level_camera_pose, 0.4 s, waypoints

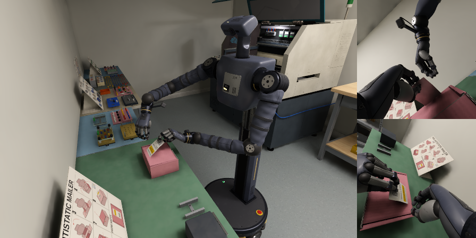R -212 606 983, -1 100 -5, -22 -5 -97, 4, tips 15 38 124, 21 56 125, 4 56 125, -12 57 121, -28 59 109. L -131 618 949, -87 37 -33, 39 92 3, 0, tips 18 -47 121, 23 -57 124, 4 -55 122, -10 -41 66, -22 -39 59. Base. Camera 1613, -2 45 89, 100 5 0
R447651496499600495478495403004t500500500i500500500m500500500r500500500l500500500 L467655487413537467539592503000t500500500i500500500m500500500r500500500l500500500 B500500500

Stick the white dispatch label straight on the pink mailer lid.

R453659485m500501500r500499500l500501500 L470659488413537467539592503000t502483491i499509497m501507496
